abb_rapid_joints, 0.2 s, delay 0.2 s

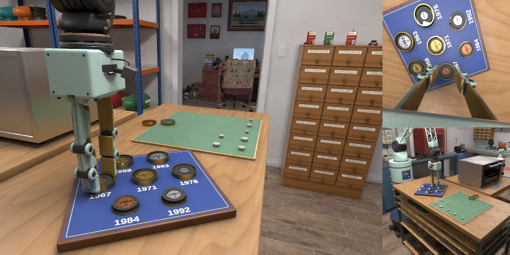R joints -5 43 123 -1 15 89, 653 58 908, -2 0 -100, -99 -13 2, 55. Torso joints 219. Base. Camera 291 -255 1155, 90 29 -31, 32 -95 2
MoveAbsJ [-5.4,43.0,123.2,-0.6,14.9,88.6], vmax, fine, tool0;
g_MoveTo 55.2;
Set_torso [219.2];
Set_base [0.0,0.0,0.0];

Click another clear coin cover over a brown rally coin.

MoveAbsJ [-5.4,43.8,123.1,-0.6,14.1,88.6], vmax, fine, tool0;
g_MoveTo 45.7;
